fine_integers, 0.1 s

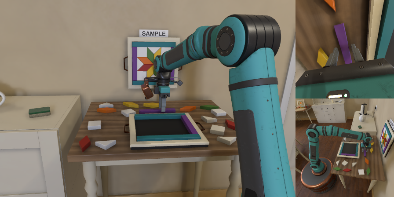R 809 -93 27, 0 0 -100, -97 26 0, 41. Base. Camera -121 414 424, 86 -39 -31, -41 -91 1
80925,-9289,2723,-19119,24905,-12,4133,0,0,0

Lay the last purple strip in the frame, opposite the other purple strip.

80915,-9284,2540,-19124,24907,-6,133,2,0,1
